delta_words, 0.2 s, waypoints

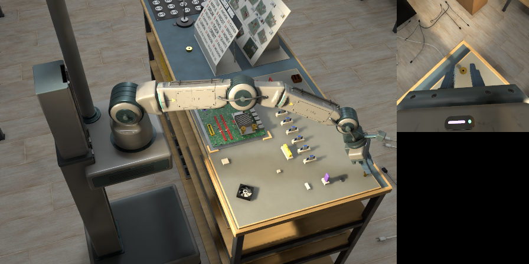R 592 1190 882, 52 83 -22, -38 -1 -92, 30. Base. Camera 1257, 0 75 66, 100 1 0

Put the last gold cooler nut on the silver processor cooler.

R down 11 away 1 tipaway 0 open 1 B500500500
